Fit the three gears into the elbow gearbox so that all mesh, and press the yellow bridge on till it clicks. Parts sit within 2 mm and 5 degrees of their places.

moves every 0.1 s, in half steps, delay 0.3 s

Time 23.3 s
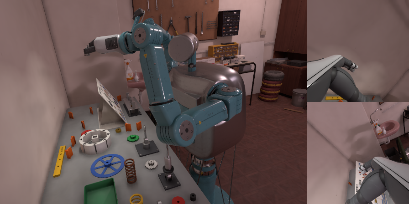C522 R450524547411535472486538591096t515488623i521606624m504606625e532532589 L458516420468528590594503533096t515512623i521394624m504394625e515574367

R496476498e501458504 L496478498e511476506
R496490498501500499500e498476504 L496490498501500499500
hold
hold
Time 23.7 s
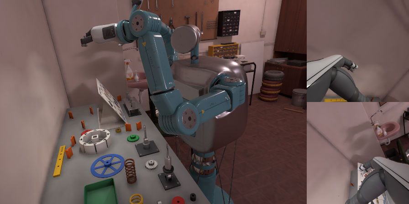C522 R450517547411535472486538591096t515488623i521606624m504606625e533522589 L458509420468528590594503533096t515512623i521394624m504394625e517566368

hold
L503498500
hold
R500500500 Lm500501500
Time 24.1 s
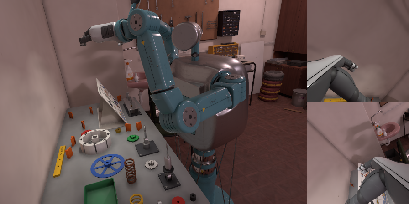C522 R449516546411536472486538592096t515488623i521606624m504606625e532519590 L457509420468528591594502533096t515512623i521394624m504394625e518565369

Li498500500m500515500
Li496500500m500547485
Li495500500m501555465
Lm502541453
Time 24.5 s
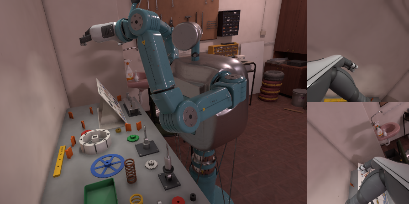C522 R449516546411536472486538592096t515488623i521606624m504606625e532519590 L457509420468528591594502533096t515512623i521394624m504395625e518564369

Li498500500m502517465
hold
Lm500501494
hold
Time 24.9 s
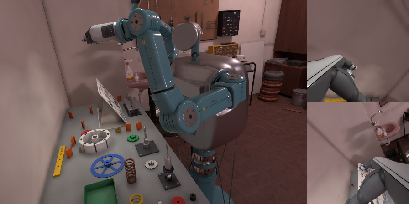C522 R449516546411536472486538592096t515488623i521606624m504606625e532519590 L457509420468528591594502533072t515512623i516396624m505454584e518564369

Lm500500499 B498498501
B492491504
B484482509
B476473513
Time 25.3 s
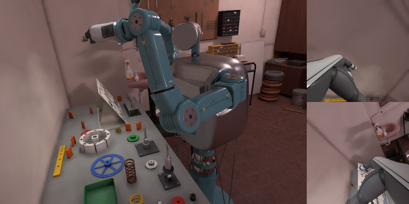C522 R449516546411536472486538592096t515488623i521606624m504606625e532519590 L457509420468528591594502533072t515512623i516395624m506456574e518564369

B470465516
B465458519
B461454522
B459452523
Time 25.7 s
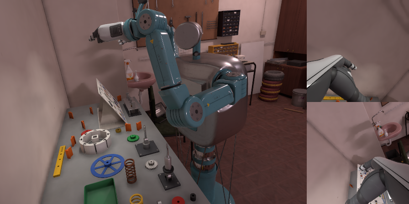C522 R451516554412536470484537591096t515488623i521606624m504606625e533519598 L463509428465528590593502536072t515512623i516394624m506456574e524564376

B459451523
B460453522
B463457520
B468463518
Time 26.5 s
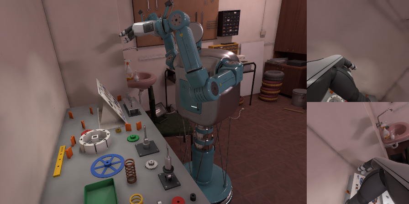C522 R456516588416536459472538588096t515488623i521606624m504606625e531519641 L483508464454528584588502547072t515512623i516395624m506456574e550564421

hold
hold
hold
hold
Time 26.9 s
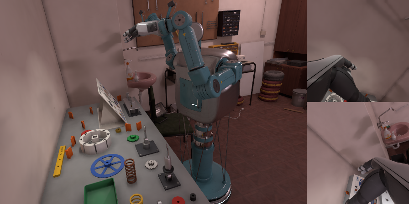C522 R456516592417536457471538588096t515488623i521606624m504606625e530519649 L485508469453528584587502549072t515512623i516395624m506456574e554564428

hold
hold
hold
L499504496500498500500
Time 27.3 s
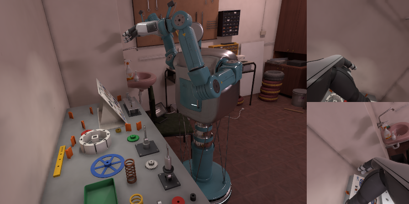C522 R456516591417536457471538588096t515488623i521606624m504606625e530519648 L485508468453528584587502549072t515512623i516395624m506456574e554564428

L495520480501494499500
L489546456500486497500e525530482
L482574432500478494500e543548473
L484602413499470493500e560560468
L490628402496466490500e577570465
L500650398492464486500e596572467
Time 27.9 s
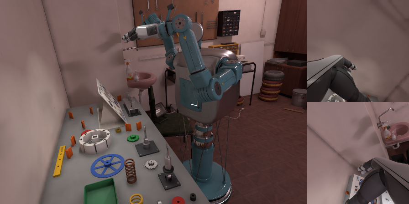C522 R456516592417536457471538588096t515488623i521606624m504606625e530519648 L484513464449528581585501553072t515512623i516395624m506456574e556568426

L514668401488466481500e608568472
L532678415484468480500e621558480
L547680431481474477500e625546487
L558670448480482475500e622528492
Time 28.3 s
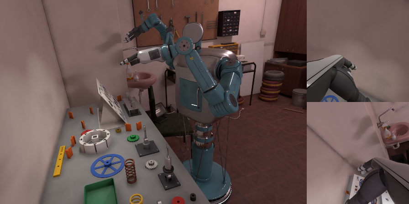C522 R456516591417536457471538588096t515488623i521606624m504606625e530519648 L481538444434534567570497571072t515512623i516394624m506456574e572582419

L565658467480488475500e613512498
L567638484481492477500e600498502
L564614495482498478500e583488504
L555590500488500481500e565486505
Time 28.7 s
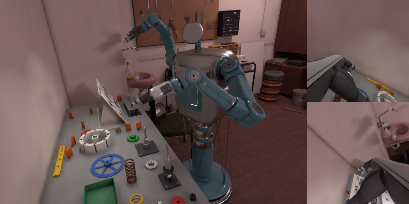C522 R456516591417536457471538588096t515488623i521606624m504606625e530519648 L489576428430552548555498583072t515512623i516394624m506456574e597592416

L541564503492502486500e544486503
L524536505495502491500
L510514502
hold
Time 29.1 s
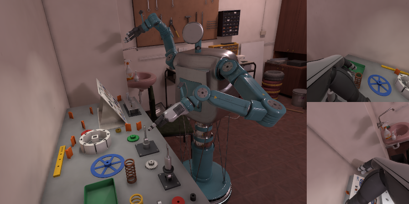C522 R456516592417536457471538588096t515488623i521606624m504606625e530519648 L503601425437567538552500585072t515512623i516394624m506456574e616590417

hold
hold
L497508506501496499500t500495501i500505501
L493518510501490499500t500489501i500511501
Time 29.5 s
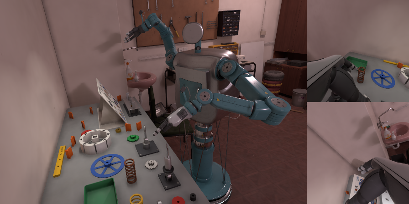C522 R456516592417536457471538588096t515488623i521606624m504606625e530519648 L506606426440571537553501585072t515512623i516394624m506456574e619589417

L487538518500480500500t500489501i500512501
L482558525500470500500t500487500i500513500
L482572528500462500500t500488500i500513500
L485576525500458500500t500488500i500513500
L497578514499458501500t500487500i500507500
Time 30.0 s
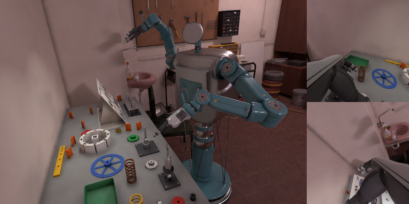C522 R456516591417536457471538588096t515488623i521606624m504606625e530519648 L505610427438571533547500588057t515503624i516405625m506456574e616594418

L507578499500460500500t500496500i500505500e485556545
L517570484499464499500t500497500i500504500e498538535
L522556477499468499500t500498500e503528527
L520538481500476500500t500497500
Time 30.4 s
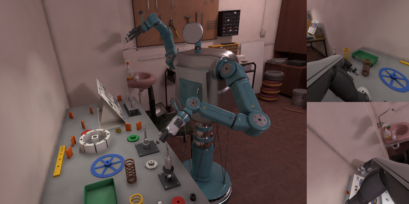C522 R456516592417536457471538588096t515488623i521606624m504606625e530519648 L502625431431570515520500598035t515488624i516420625m506456574e608611427

L512522486500484500500i500503500
L504510493t501489498i501512498m500500498
Lt500497500i500502500m500501500
Lt500501500i499496500m500500501
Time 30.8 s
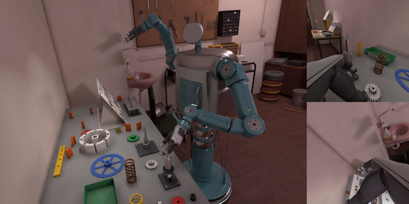C522 R456516591417536457471538588096t515488623i521606624m504606625e530519648 L506637427429571499498500600029t515484624i516424625m506456574e608617433

Li499493501
hold
L497502500
L492506500
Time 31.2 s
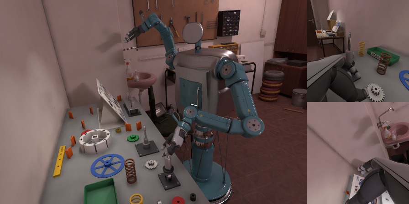C522 R456516591417536457471538588096t515488623i521606624m504606625e530519648 L506638426429571496495500600022t516480624i516428625m506457574e608618434

L487510501500498500500
L486510502
L476520501500496500500
L458538502500494500500
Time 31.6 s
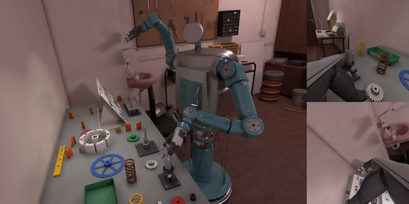C522 R456516591417536457471538588096t515488623i521606624m504606625e530519648 L505639426430571496495500600027t515482624i515424625m506456574e607618434

L446548501500494500500
L450544500500494500500e453516523
L465534498e464508515
L479522498500496500500e479506509
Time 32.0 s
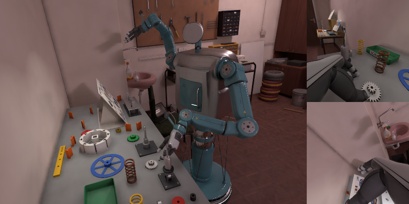C522 R456516591417536457471538588096t515488623i521606624m504606625e530519648 L500644426430571494492500600027t515482624i515424625m506456574e602621438

L489512500
hold
hold
hold
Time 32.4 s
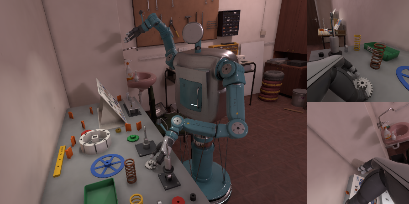C522 R456516591417536457471538588096t515488623i521606624m504606625e530519648 L492651426430571492489500599027t515482624i515424625m506456574e594624441

Lt500495500i500505500
hold
Lt500495500i500505500
Lt500496500i500505500
Lt500497500i500505500
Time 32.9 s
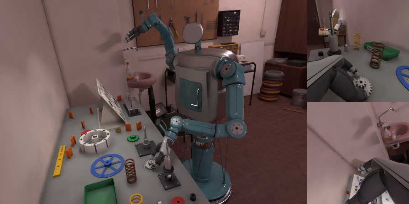C522 R456516591417536457471538588096t515488623i521606624m504606625e530519648 L491652426430571492488500599024t515480624i515426625m506456574e593624442

Lt500497500i500505500
Lt500497500i500505500
Lt500497500i500505500
Lt500496500i500505500
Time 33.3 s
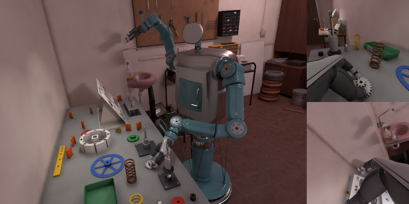C522 R456516591417536457471538588096t515488623i521606624m504606625e530519648 L491652426430571492488500599016t516475624i516432625m506456574e593624442

Li500504499m500500499
Lt500491498i501509497m500500497
Lt501485496i502515495
L500494500t501485495m500500497
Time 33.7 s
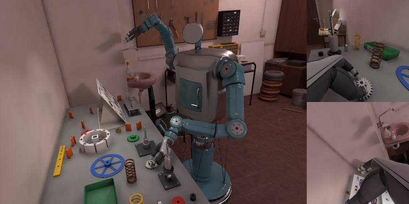C522 R456516591417536457471538588096t515488623i521606624m504606625e530519648 L491651426430571492488500599013t516473625i515436626m506456574e593624442

L499482501t501484495i503516495m500500497
L494458505499506501500m500500497
L490432512500514500500m500500497
L487410518500524500500t501485496m500500497e494470464
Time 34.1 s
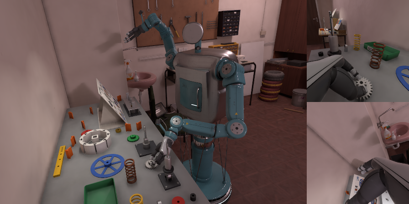C522 R456516591417536457471538588096t515488623i521606624m504606625e530519648 L491651426430571492488500599010t516472624i515437625m506456571e593624442

L485398522500532500500e493460457
L486394526500536500500m500500497e493458457
L486392529500536500500e487456460
L489394529500536500500m500500497e484454463
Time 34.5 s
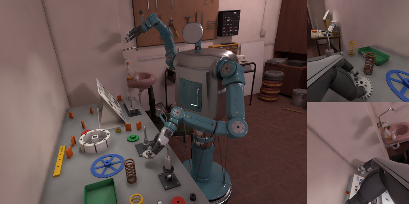C522 R456516592417536457471538588096t515488623i521606624m504606625e530519648 L489636429429571500500500600010t515472624i516437625m506456567e592621438

L491394531500538500500e481452465
L493394534501538501500e477452467
L495394535501536501500e473450471
L498394535500534500500e468448475
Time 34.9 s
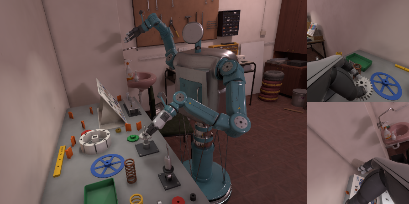C522 R456516592417536457471538588096t515488623i521606624m504606625e530519648 L487614436432571518526500597010t515472624i516437625m506456564e589612430

L500394538500536500500e464446479
L500404541501534499500e464450485
L500418538501530499500e465456489
L502436531500522500500
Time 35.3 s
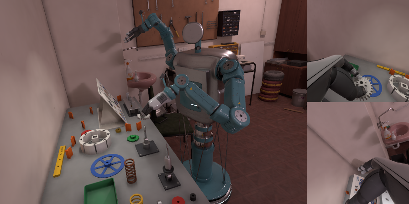C522 R456516591417536457471538588096t515488623i521606624m504606625e530519648 L486592444439571535550500587010t515472624i516437625m506456563e584601423

L504460521500514500500t502485496i501515495m500499499
L502480511501508501500
L501492504
hold
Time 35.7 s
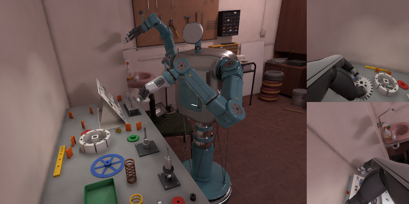C522 R456516591417536457471538588096t515488623i521606624m504606625e530519648 L487576452447571546565500576010t515472624i516437625m506456563e577592421

hold
hold
B501500497
B504501490
B508501478
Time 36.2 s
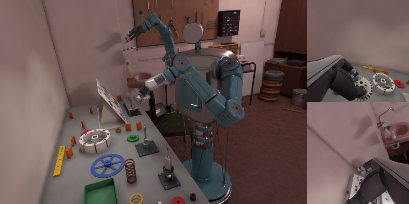C522 R456516591417536457471538588096t515488623i521606624m504606625e530519648 L487574453447571548567500574011t516472624i515437625m506455562e576591421

B512501467
B515501456
B518502447
B521502439
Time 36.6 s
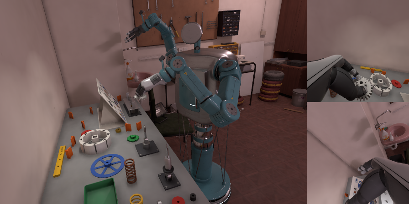C522 R456516596415536461475538589096t515488623i521606624m504606625e532519649 L482574456449570550570500571011t516472624i515437625m506455562e570591420

B524502433
B526502427
B527502424
B527501423
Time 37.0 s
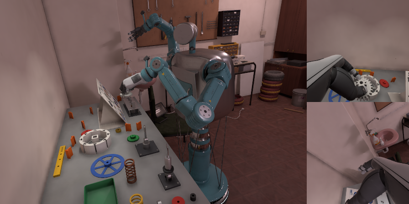C522 R460516611410536476490538592096t515488623i521606624m504606625e543519651 L461574469459570558581500558011t516472624i515437625m506455562e545591419

L500500500 B527501423
B526501424
B525502428
B523502434
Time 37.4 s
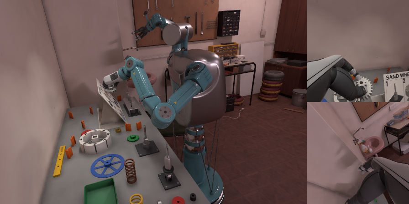C522 R468516632407536497512538592096t515488623i521606624m504606625e558519651 L437574493473571566592500538011t516472624i515437625m506455562e507591425

B521502441
B518501449
B514501459
B511501469
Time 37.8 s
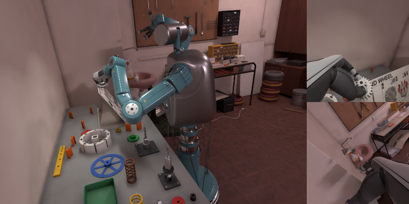C522 R480516648408536517531538587096t515488623i521606624m504606625e572519648 L420575519488571570598500518011t516472624i515437625m506455562e474591438

B507501480
hold
hold
hold
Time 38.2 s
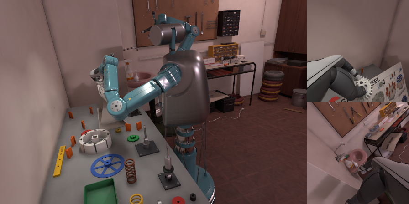C522 R488516656411536528541538583096t515488623i521606624m504606625e581519645 L413574535496571571600500506011t516472624i515437625m506455562e455591450

hold
hold
hold
hold
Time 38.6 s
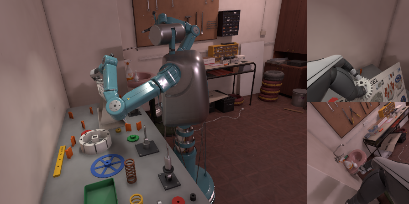C522 R489516656411536528541538583096t515488623i521606624m504606625e581519644 L413574536496570571600500505011t516472624i515437625m506455562e453591451

L505500511
L511502526
L521506552
L533514573
L544526588
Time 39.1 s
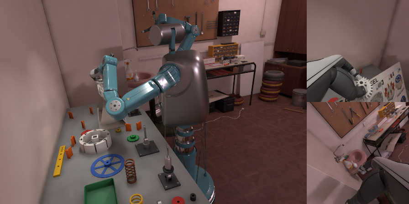C522 R489516656411536528541538583096t515488623i521606624m504606625e581519644 L413575537496571571600500505011t516472624i515437625m506455562e453591452

L551536589500498500500
L554546586
L554554581
L554562575e511532556
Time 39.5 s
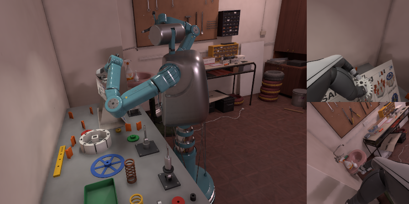C522 R489516657411536528542538583096t515488623i521606624m504606625e581519644 L420578550496571571600500505011t516472624i515437625m506455562e450593463

L555568570e517534550
L555574564e523540545
L555578558e528544542
L554582554e533544535
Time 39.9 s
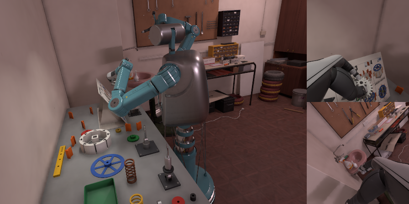C522 R489516657411536528542538583096t515488623i521606624m504606625e581519644 L431589567496571571600500506011t516472624i515437625m506455562e451599476

L551584548500498500500e536542529
L544580538e533538521
L536568529e528532512
L521544516
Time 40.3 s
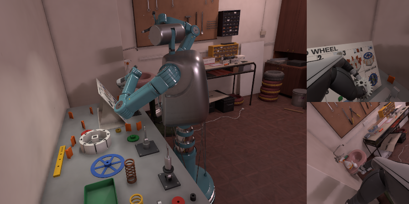C522 R489516657411536528542538583096t515488623i521606624m504606625e581519644 L442605580496571571600500506011t516472624i515437625m506455562e457607485

L508522506
hold
hold
hold
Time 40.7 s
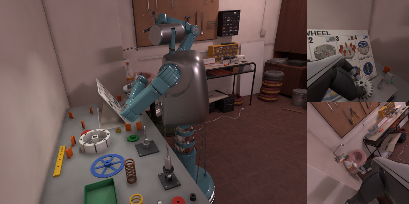C522 R489516657411536528541538583096t515488623i521606624m504606625e581519644 L450618586495571571600500507011t516472624i515437625m506455562e463614488

L501504501496500498500
L501506501493500498500
L500508503490502498500
L500506503492502500500
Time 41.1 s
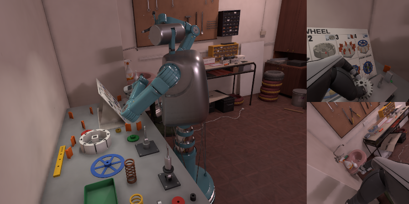C522 R489516657411536528541538583096t515488623i521606624m504606625e581519644 L450619586495571571600500507011t516472624i515437625m506455562e463614488

L501508501
L500510500
L500512500
L500512500
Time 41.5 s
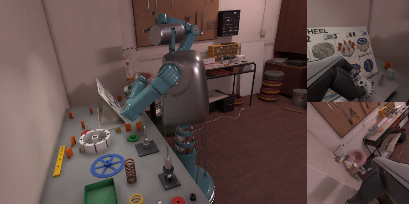C522 R489516657411536528541538583096t515488623i521606624m504606625e581519644 L450621587496575566600500506011t516472624i515437625m506455562e463613490

L500510500
hold
hold
hold
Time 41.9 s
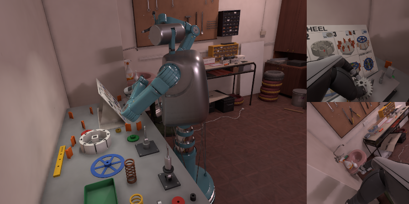C522 R489516657411536528541538583096t515488623i521606624m504606625e581519644 L450624587496575566600499506011t516472624i515437625m506455562e464614490

L500518500
L500538500
L500552500e510514485
L500550500e509512486
L500536500t500484495
